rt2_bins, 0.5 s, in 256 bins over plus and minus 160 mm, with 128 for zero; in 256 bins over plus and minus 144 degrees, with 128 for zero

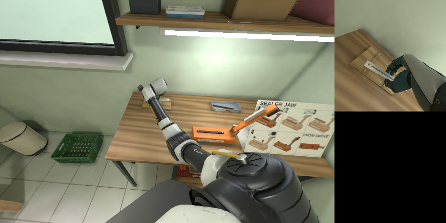R 624 -352 906, 5 -2 -100, 85 -52 5, 14, tips 15 33 124, 24 61 125, 7 62 125, -10 41 57, -22 41 52. Base. Head -34 45. Camera 77 -49 1449, 56 -39 -73, -56 -83 2

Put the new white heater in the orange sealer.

0 118 130 138 128 128 130 255 128 128 128 128 128 128 128 128 128 128 129 127 128 129 127 128 128 128 128 128
